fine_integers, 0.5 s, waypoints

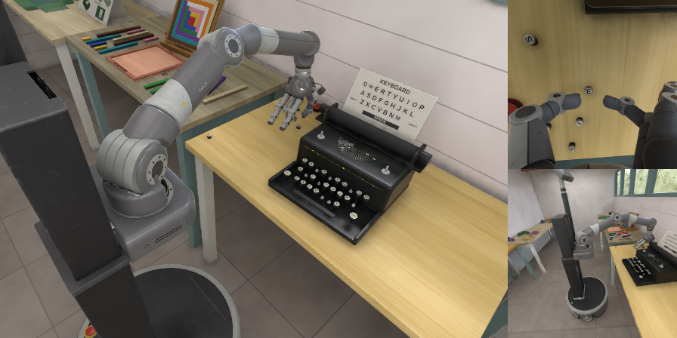R 775 112 48, -7 -15 -99, -100 3 6, 35, tips 0 -30 158, 30 122 160, 0 28 160, -30 124 157. Base. Camera -136 -575 784, 52 53 -67, 74 -67 5
77463,11220,4771,20828,-21442,843,3488,0,-3040,15814,3034,12172,15965,0,2778,16027,-3034,12437,15686,0,0,0

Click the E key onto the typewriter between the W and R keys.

77622,11111,3513,20925,-21539,912,3495,0,-3026,15819,3034,12604,15538,0,2766,16002,-3034,12441,15674,1,1,2
